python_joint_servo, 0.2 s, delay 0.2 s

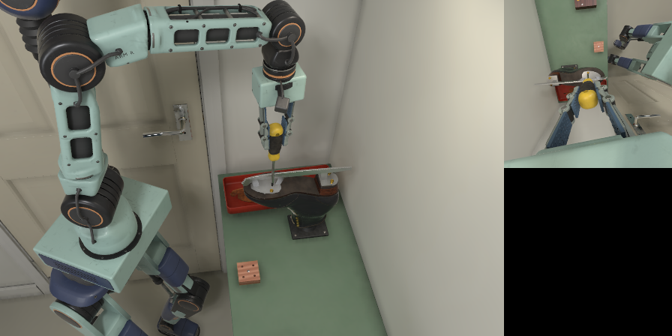R joints -16 5 25 95 -3 81 93, 355 259 1214, 0 -1 -100, -79 -61 0, 32. Torso joints 389. Base. Camera 539 -384 1891, -23 61 -76, 94 35 0
arm.servo_j([-0.282, 0.096, 0.428, 1.652, -0.047, 1.406, 1.625])
arm.gripper.move(0.032)
torso.move(0.389)
base.move(0.000, 0.000, 0.000)

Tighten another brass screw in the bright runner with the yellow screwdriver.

arm.servo_j([-0.249, 0.091, 0.461, 1.597, -0.049, 1.466, 0.904])
arm.gripper.move(0.000)
